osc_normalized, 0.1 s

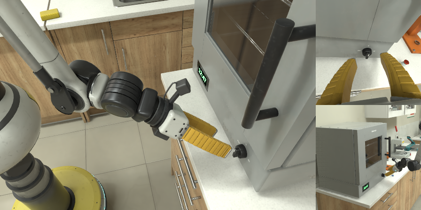R 269 -646 979, 38 -72 -58, -66 -65 38, 61. Camera -73 -712 1465, 56 39 -73, 53 -84 -4

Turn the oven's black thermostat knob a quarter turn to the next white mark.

[0.007, -0.018, -0.019, 0.000, 0.000, 0.000, -0.09]
